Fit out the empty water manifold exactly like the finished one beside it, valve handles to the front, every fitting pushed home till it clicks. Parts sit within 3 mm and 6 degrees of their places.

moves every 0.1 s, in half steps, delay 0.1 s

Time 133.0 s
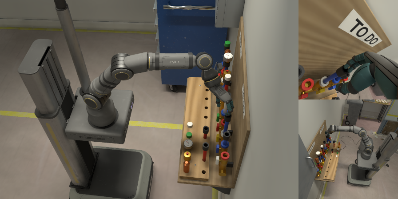C549 R553757461505600494557492418039t513513605i520564605m505566607e454717485

R447552552502488500500
R452588548502488500500m500501499
R461614537e473486507
R472626529500494502500e496498500
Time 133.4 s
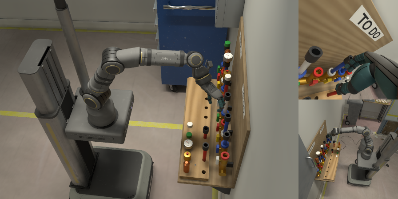C549 R545766469505600494562492422040t513513605i520566605m505566606e446711488

R481632520
R488634513
R491632507
R494622503
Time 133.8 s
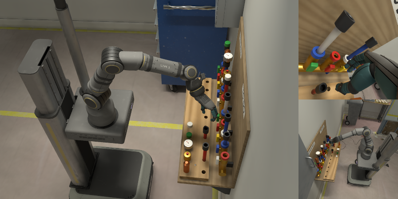C549 R541789473504600494564493423041t513513605i520566605m505566605e450713488

R498600502
R500574502
R500542500
R498518500
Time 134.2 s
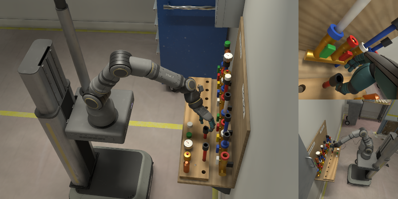C549 R541806473504600494564493423041t513513605i520566605m505566605e456717487

hold
hold
hold
R502508500t500504500i500497500m500497500
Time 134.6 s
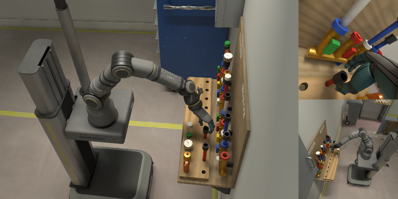C549 R541808473504600494564493423041t513513605i520566605m505566605e456717487

R502516500t500506500i500495500m500495500
R502518500m500495500
R500514498t500506500i500495500m500495500
Rt500505500i500495500m500495500
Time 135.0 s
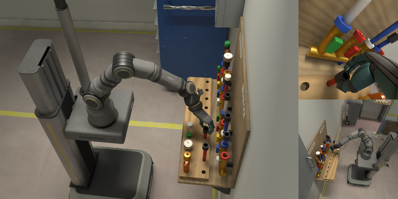C549 R541810473504600494564493423030t513518605i520561605m505561605e457718487

Rt500505500i500495500m500495500
R500500500t500506500i500495500m500494500
Rt500505500i500495500m500494500
Rt500502499i500499499m500499499
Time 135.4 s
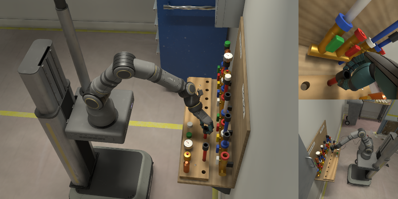C549 R541811473504600494564493423021t513522605i520556606m505556606e458718487

Rt500507498i500497499m500497499
Rt501513496i499495499m500496498
R500496498t501516495i499493498m500494497
R500482498m500493497
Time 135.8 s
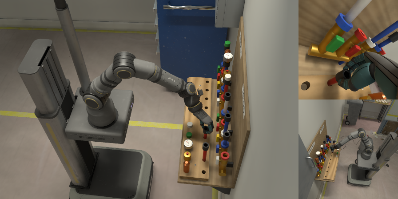C549 R541811473504600494564493423019t513524604i520556606m505556605e458718487

R500462498t501514496i499492498
R500438500
R502416500t500509498i499494499m500495499
R504396497
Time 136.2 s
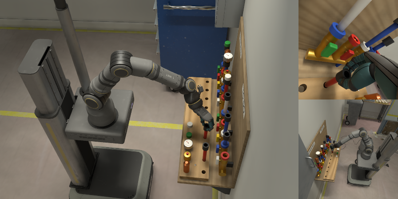C549 R541801473505600494564493423019t513524604i520556606m506555605e453715488

R511382495
R517376494t501510497e470484496
R527376491
R544382487
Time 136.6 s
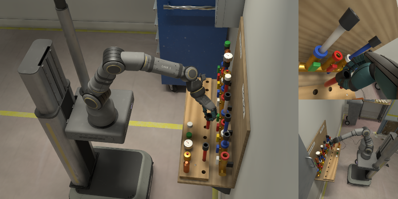C549 R544780472505600494564493423019t513523605i520556606m506555605e448712488

R559394481
R571420481
R573450477t501513497i499493498m499494498
R559486481t501514497
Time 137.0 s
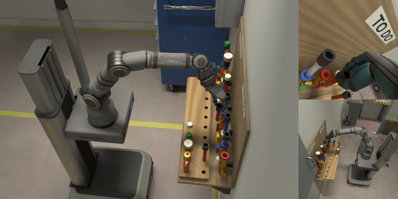C549 R555765469504600495564493423019t513523604i520556606m506555605e456717486

R538512487500500498500t501515496i499492498
R517518494
hold
Rt501514496
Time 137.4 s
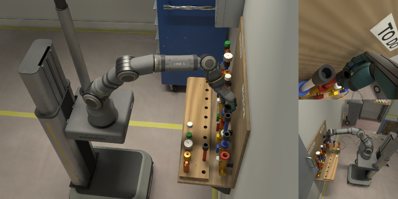C549 R560767468504600495564493423019t513524605i520556606m505555605e460721485

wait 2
R498502500500500498500
R496504500500500496500
R496510500
R498518500
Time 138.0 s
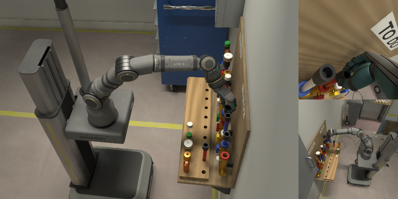C549 R559767468506600495564492423019t513524605i520556606m505555605e459720485

R500528500
R500534500
R500534498
R500530500
